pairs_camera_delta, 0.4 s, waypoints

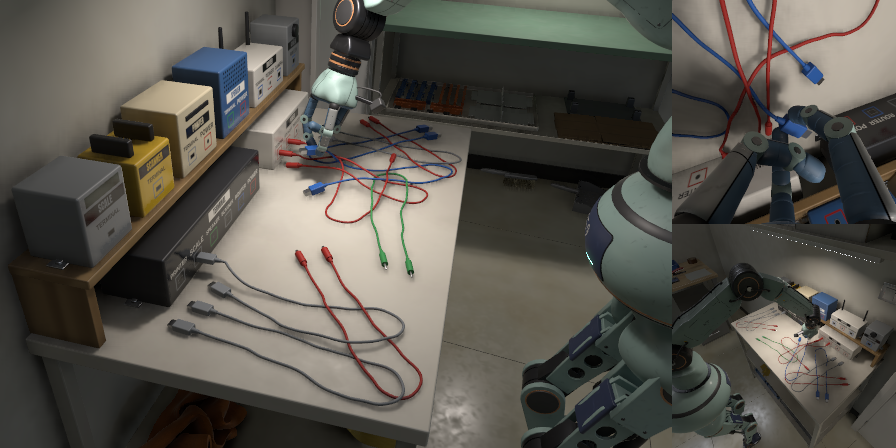R -35 -154 1156, -31 89 34, -77 -2 -64, 22, tips 0 28 102, 15 4 148, -12 2 147. Base. Camera 565, 4 -84 -54

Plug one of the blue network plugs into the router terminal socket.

position x=-15 y=-70 z=+1 rotation rx=+0.8 ry=+24.4 rz=+13.0 grip=-15 thumb thumb_x=+0 thumb_y=+0 thumb_z=+0 index index_x=-15 index_y=-3 index_z=-6 middle middle_x=+14 middle_y=+0 middle_z=-6 | base forward=+0 left=+0 turn_left=+0.0
